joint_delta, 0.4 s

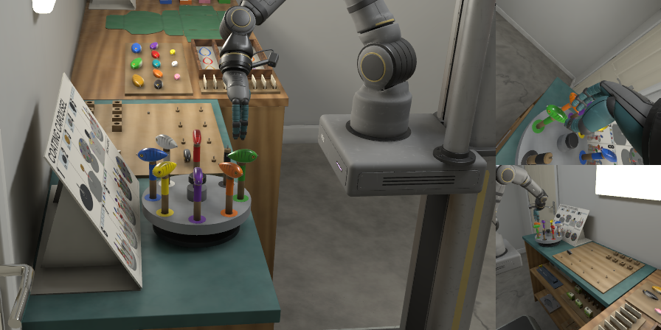R joints 52 28 74 115 18 39 -78, 412 196 208, 1 9 -100, 15 98 9, 25, tips 13 21 104, 20 58 106, 6 58 105. Torso joints 583. Base. Camera 619 1561 785, -15 -89 -43, -99 14 5

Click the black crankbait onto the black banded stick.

R573451474501538461565500t500500500i500499500m500500500
